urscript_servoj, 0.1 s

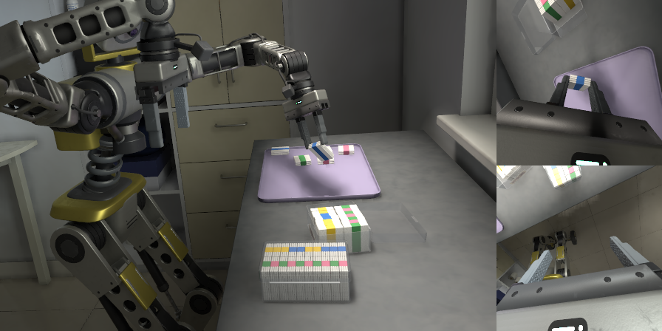R joints -6 113 33 114 -58 102 -144, 316 -342 309, 0 0 -100, 0 -100 0, 110. L joints 98 39 -97 99 -89 65 -55, 510 93 150, 27 -30 -92, -85 38 -37, 37. Torso joints 367. Base. Camera 664 -1103 518, -26 91 -33, 97 24 -8
servoj([-0.1062, 1.9765, 0.5760, 1.9903, -1.0048, 1.7873, -2.5176]) # right
rq_move(0) # right
servoj([1.7107, 0.6768, -1.6867, 1.7302, -1.5592, 1.1261, -0.9588]) # left
rq_move(169) # left
set_torso([0.367])
set_base([0.000, 0.000, 0.0000])

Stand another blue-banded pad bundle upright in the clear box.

servoj([-0.1057, 1.9776, 0.5767, 1.9884, -1.0032, 1.7887, -2.5185]) # right
servoj([1.6926, 0.6376, -1.6801, 1.6806, -1.4913, 1.0688, -0.8598]) # left
rq_move(171) # left
set_base([0.000, 0.000, -0.0003])
